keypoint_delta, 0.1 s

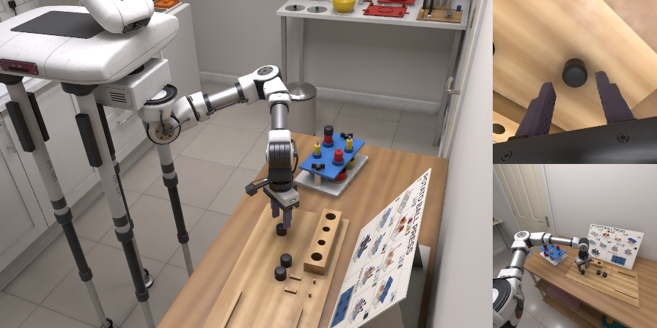R 46 905 989, 0 100 0, -51 0 86, 46. Base. Camera 967, -3 58 81, 100 6 0

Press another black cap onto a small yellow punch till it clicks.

R500502500 B500500500
